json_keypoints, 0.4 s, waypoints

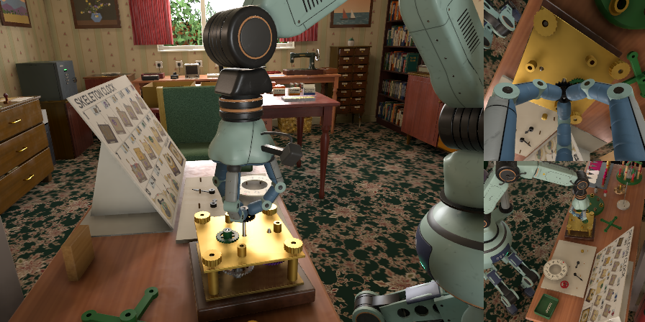R 353 383 112, -1 1 -100, 85 53 0, 8, tips 0 -13 132, 10 5 132, -11 6 132. Base. Camera 200 816 360, 32 -89 -33, -94 -33 -2
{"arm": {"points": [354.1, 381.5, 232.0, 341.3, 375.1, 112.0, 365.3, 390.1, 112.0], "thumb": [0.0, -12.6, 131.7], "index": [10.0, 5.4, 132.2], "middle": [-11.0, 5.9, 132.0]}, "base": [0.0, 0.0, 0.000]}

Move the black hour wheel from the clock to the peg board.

{"arm": {"points": [364.5, 373.6, 262.0, 355.1, 369.3, 142.0, 372.1, 379.9, 142.0], "thumb": [0.0, -8.5, 129.5], "index": [1.7, 1.0, 126.3], "middle": [-3.4, 2.1, 127.0]}}
